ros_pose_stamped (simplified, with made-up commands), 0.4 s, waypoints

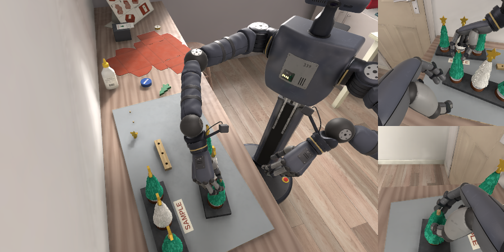R 652 30 183, -29 41 -86, 83 56 -1, 24, tips 15 25 125, 24 62 125, 6 65 125, -10 41 64, -21 40 58. L 503 123 240, 7 -53 -85, -100 -8 -3, 43, tips 15 -18 124, 24 -75 125, 6 -76 125, -9 -40 66, -22 -39 59. Base. Camera 986 184 883, -49 -43 -75, -67 74 1
right_pose: {position: {x: 0.6518, y: 0.0296, z: 0.1835}, orientation: {x: -0.452, y: -0.852, z: -0.119, w: 0.233}}
right_gripper: {position: 0.0235}
right_thumb: {thumb_x: 0.0151, thumb_y: 0.0250, thumb_z: 0.1245}
right_index: {index_x: 0.0241, index_y: 0.0618, index_z: 0.1252}
right_middle: {middle_x: 0.0064, middle_y: 0.0652, middle_z: 0.1252}
right_ring: {ring_x: -0.0096, ring_y: 0.0408, ring_z: 0.0640}
right_little: {little_x: -0.0213, little_y: 0.0398, little_z: 0.0576}
left_pose: {position: {x: 0.5025, y: 0.1229, z: 0.2396}, orientation: {x: 0.704, y: -0.654, z: 0.213, w: 0.179}}
left_gripper: {position: 0.0430}
left_thumb: {thumb_x: 0.0149, thumb_y: -0.0178, thumb_z: 0.1242}
left_index: {index_x: 0.0235, index_y: -0.0754, index_z: 0.1255}
left_middle: {middle_x: 0.0060, middle_y: -0.0761, middle_z: 0.1252}
left_ring: {ring_x: -0.0095, ring_y: -0.0402, ring_z: 0.0655}
left_little: {little_x: -0.0216, little_y: -0.0390, little_z: 0.0591}
base: {forward: 0.0000, left: 0.0000, turn_left: 0.000}

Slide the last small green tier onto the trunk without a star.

right_pose: {position: {x: 0.6518, y: 0.0296, z: 0.1795}, orientation: {x: -0.452, y: -0.852, z: -0.123, w: 0.234}}
right_gripper: {position: 0.0256}
right_thumb: {thumb_x: 0.0152, thumb_y: 0.0229, thumb_z: 0.1246}
right_index: {index_x: 0.0241, index_y: 0.0639, index_z: 0.1252}
right_middle: {middle_x: 0.0064, middle_y: 0.0672, middle_z: 0.1252}
right_ring: {ring_x: -0.0097, ring_y: 0.0405, ring_z: 0.0645}
right_little: {little_x: -0.0211, little_y: 0.0398, little_z: 0.0575}
left_pose: {position: {x: 0.5025, y: 0.1229, z: 0.2400}, orientation: {x: 0.704, y: -0.654, z: 0.213, w: 0.179}}
left_gripper: {position: 0.0432}
left_thumb: {thumb_x: 0.0149, thumb_y: -0.0177, thumb_z: 0.1242}
left_index: {index_x: 0.0235, index_y: -0.0755, index_z: 0.1255}
left_middle: {middle_x: 0.0060, middle_y: -0.0754, middle_z: 0.1256}
left_ring: {ring_x: -0.0095, ring_y: -0.0402, ring_z: 0.0657}
left_little: {little_x: -0.0213, little_y: -0.0390, little_z: 0.0585}
